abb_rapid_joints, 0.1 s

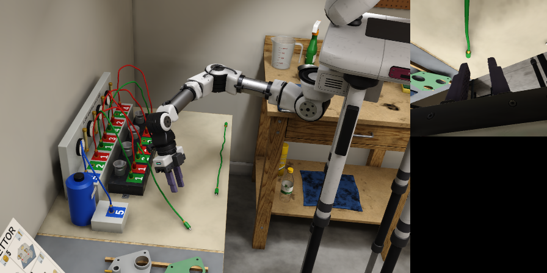R joints 8 92 -92 92 115 -80 91, 594 377 114, -37 17 -91, -19 -98 -10, 29. Torso joints 661. Base. Camera 166 1473 1087, 25 -80 -55, -94 -33 5
MoveAbsJ [7.9,92.3,-92.4,91.6,115.3,-80.4,90.9], vmax, fine, tool0;
g_MoveTo 29.1;
Set_torso [660.7];
Set_base [0.0,0.0,0.0];

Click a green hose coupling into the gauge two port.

MoveAbsJ [5.5,90.3,-93.2,90.1,117.6,-78.0,98.4], vmax, fine, tool0;
Set_torso [658.5];
Set_base [-0.1,-0.1,0.0];
